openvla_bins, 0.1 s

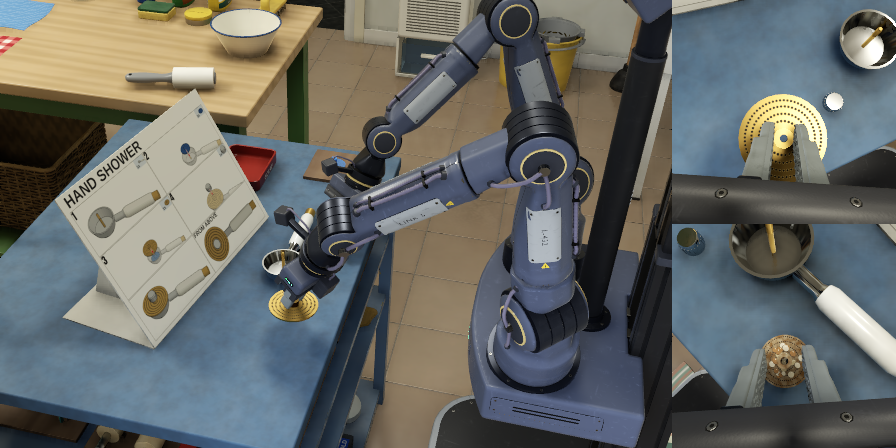R -6 32 1663, -41 87 28, -58 -49 66, 32. L -71 122 1438, -35 53 77, 68 -42 60, 17. Base. Camera 1030, 1 -81 -59

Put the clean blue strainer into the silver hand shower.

128 117 125 128 130 129 73 128 128 128 128 128 128 0 128 128 128
